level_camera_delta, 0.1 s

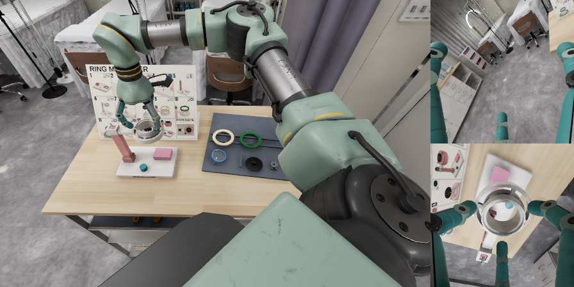R -213 401 443, -1 100 -1, -15 -1 -99, 75, tips 0 -46 147, 39 23 147, -39 22 147. L -515 301 -203, -41 10 91, 90 19 39, 142, tips 0 82 147, 71 -41 147, -71 -41 147. Base. Head -40 49. Camera 1422, 0 75 66, 100 0 0

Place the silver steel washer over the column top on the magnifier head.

R541473498504508504499t500500500i500500500m500500500 L499500500500500500500 B500500500
